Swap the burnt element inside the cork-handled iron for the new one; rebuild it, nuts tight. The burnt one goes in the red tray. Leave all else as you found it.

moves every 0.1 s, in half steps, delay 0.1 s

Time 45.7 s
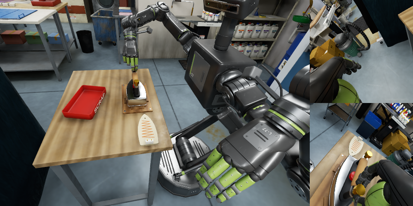C540 R475598436500600500514500401019t515530624i523564625m507564625r490540563l479539557e508544523 L539577289500600500589500546096t515512623i521394624m504394625r487393622l472396602e603589289

R499498501500480500500i500496499r500500497l500500498
R500498503500460500500r500500497l500500498
R500500503500430500500r500500497l500500498
R499500501501402501500
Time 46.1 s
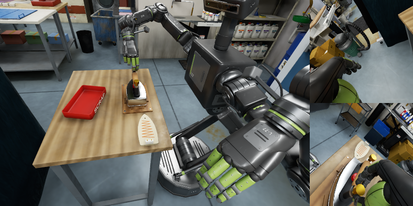C540 R475598436500600501544500410019t516530624i524564625m507564625r490540560l479539554e502546519 L539576289500600500589500546096t515512623i521394624m504394625r487393622l472396602e603589289

R499500501500388500500r500501497l500501498
R500500503500386500500t499511497i499495499m499493497
R500500503500386500500t499513496i499494498m499492497
R500498503500384500500t499515496i499493498r500501499l500501499e462500410
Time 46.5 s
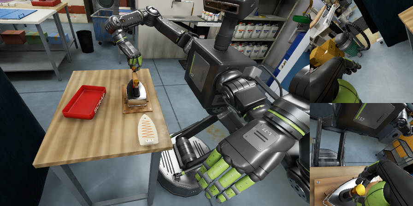C540 R475598436500600500596500473019t516530624i524564625m506564625r490541557l478540552e490549501 L539577288500600500589500546096t515512623i521394624m504394625r487393622l472396602e603589289

R501498501500382500500m500492497e474486414
R501498501501382501500r500501499l500501499e496454415
R501498501501382501500t500515495r499501499e517428419
R501498501501384501500e531424433
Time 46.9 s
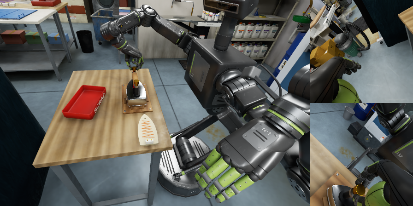C540 R475598436500600500582500557018t515531624i524564625m506564625r490542556l478541551e489540484 L539577289500600500589500546096t515512623i521394624m504394625r487393622l472396602e603589289

R503498503501384501500e536432451
R501498504500384500500e535444475
R501498504500384500500e535450495
R501498504499384501500
